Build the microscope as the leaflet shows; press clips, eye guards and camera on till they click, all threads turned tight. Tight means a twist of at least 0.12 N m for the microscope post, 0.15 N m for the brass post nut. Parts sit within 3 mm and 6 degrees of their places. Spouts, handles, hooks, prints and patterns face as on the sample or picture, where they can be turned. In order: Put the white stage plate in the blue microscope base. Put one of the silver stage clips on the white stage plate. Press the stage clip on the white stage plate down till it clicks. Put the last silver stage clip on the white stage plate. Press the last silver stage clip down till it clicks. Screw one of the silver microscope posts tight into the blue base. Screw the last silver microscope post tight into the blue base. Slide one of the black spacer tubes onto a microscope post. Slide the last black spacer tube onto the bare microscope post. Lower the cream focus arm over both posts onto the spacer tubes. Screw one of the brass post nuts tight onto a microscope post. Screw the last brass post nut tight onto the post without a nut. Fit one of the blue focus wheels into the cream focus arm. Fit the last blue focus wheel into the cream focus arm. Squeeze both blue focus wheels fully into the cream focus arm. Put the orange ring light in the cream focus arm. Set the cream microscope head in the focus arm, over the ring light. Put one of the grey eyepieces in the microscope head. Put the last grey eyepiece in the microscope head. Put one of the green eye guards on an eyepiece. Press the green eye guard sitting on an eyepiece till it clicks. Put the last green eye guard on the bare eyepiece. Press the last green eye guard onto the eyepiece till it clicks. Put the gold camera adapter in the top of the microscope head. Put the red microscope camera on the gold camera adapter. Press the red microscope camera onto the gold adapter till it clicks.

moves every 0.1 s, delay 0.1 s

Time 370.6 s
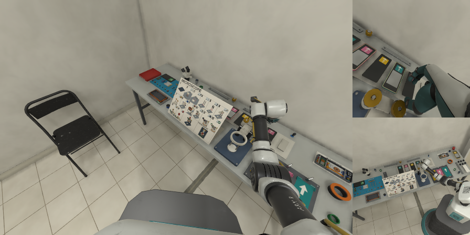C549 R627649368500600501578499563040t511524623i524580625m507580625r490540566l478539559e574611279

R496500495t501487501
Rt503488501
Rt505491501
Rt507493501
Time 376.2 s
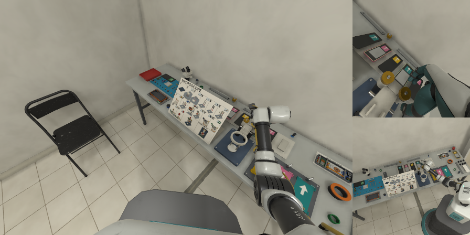C549 R620649364501600500554499584053t515512624i524580625m507580625r490540566l478539559e577616270

R495497498500479500500
R495498498500479500500
R494498498500479500500
R495498497500479500500
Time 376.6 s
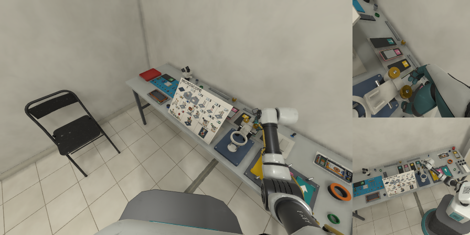C549 R619649363501600500528499596051t515514624i524580625m507580625r490540566l478539559e582615267

R495498497500479500500
R496497498500482500500
R497497499500487500500
R498498499500493500500
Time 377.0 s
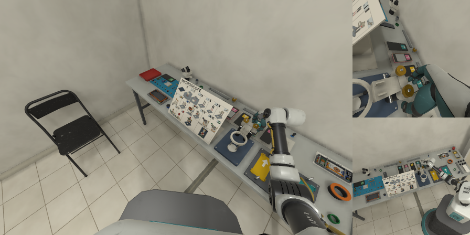C549 R617649363501600500505500600051t515514624i524580625m507580625r490540566l478539559e586614266

R498499498500497500500
hold
hold
hold
hold
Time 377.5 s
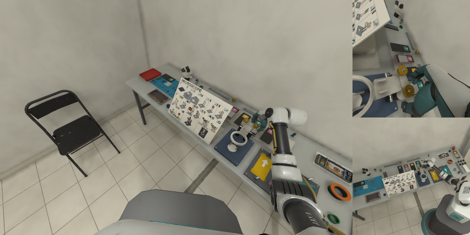C549 R617649363501600500502500600051t515514624i524580625m507580625r490540566l478539559e586613266

hold
R499498499
R499498498
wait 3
R499498500t500505500i500495500m499495500
R499498501500500501500
